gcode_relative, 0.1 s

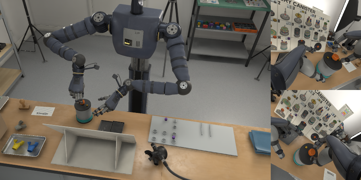R 487 -200 159, 0 0 -100, 98 20 0, 35, tips 15 22 124, 24 72 126, 7 72 126, -10 40 66, -22 39 59. L 474 -109 113, 13 -82 -56, -99 -16 0, 96, tips 15 12 123, 23 -105 124, 6 -106 125, -10 -40 69, -22 -39 60. Base. Camera 1375 335 1112, -73 -18 -66, -26 96 3

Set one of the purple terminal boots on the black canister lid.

T1 G91 G1 X-1.3 Y-22.1 Z6.0 A0.0 B0.0 C-4.1 S35.0
T2 G91 G1 X-6.3 Y21.7 Z-2.2 A2.4 B-0.2 C-2.1 S76.6
T2 M100 (thumb) 0.0 -3.1 0.1
T2 M100 (index) 0.0 4.5 0.2
T2 M100 (middle) 0.0 3.1 0.0
